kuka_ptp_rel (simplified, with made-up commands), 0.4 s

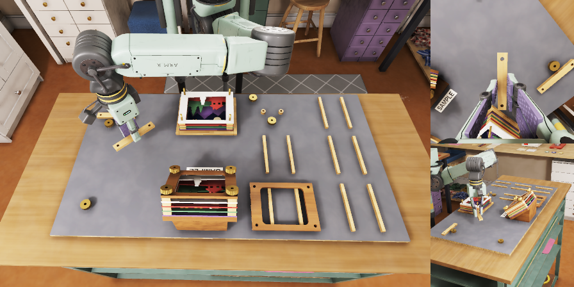R joints -16 111 75 104 67 98 -31, 574 -300 952, 1 0 -100, -88 -48 -1, 17. Torso joints 577. Base. Camera 997 -160 1508, -52 10 -85, 22 98 -2

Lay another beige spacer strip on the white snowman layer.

PTP_REL {A1 -14.69, A2 1.55, A3 -9.12, A4 13.91, A5 -7.39, A6 0.29, A7 -32.57}
GRIP(11.5)
